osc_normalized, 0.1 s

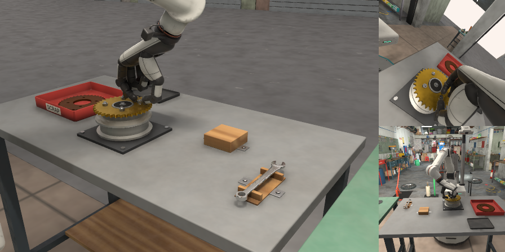R 600 -17 82, 0 0 -100, -13 99 0, 7, tips 24 46 154, 25 88 157, 9 62 106, -14 57 93, -30 55 85. Base. Camera 18 -751 409, 66 64 -39, 69 -73 -1

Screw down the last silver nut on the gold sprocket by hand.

[0.000, 0.000, 0.000, 0.000, 0.000, 0.000, 0.99, 0.000, 0.000, 0.000, 0.000, 0.000, 0.000, 0.000, 0.000, 0.000, 0.000, 0.000, 0.000, 0.000, 0.000, 0.000, 0.000, 0.000, 0.000]
